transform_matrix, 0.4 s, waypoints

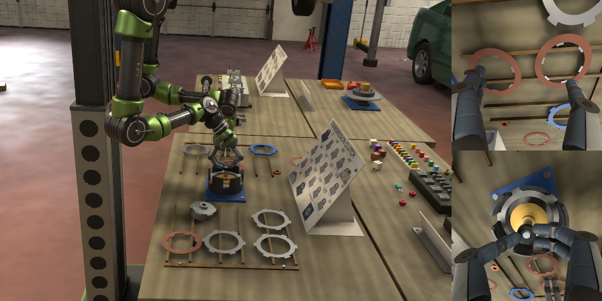R 356 -39 920, 9 -2 -100, -96 25 -9, 17, tips 0 -17 129, 12 16 131, -12 17 131. L 367 233 892, 0 0 -100, 16 99 0, 126, tips 0 76 145, 12 -74 147, -12 -74 146. Base. Camera 296 -1569 1650, 3 92 -40, 100 -1 5
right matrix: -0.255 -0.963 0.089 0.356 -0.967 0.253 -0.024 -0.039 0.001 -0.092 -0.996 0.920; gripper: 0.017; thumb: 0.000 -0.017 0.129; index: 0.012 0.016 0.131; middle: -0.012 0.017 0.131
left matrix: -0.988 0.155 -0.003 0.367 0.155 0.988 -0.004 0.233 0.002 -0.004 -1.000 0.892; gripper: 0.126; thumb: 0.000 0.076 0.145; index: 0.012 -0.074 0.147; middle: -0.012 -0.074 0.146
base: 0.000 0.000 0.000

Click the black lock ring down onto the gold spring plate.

right matrix: -0.254 -0.964 0.084 0.356 -0.967 0.253 -0.020 -0.038 -0.002 -0.086 -0.996 0.888; gripper: 0.002; thumb: 0.000 -0.006 0.123; index: 0.012 0.007 0.126; middle: -0.012 0.007 0.126
left matrix: -0.986 0.167 -0.008 0.367 0.167 0.986 -0.002 0.233 0.008 -0.003 -1.000 0.892; thumb: 0.000 0.075 0.145
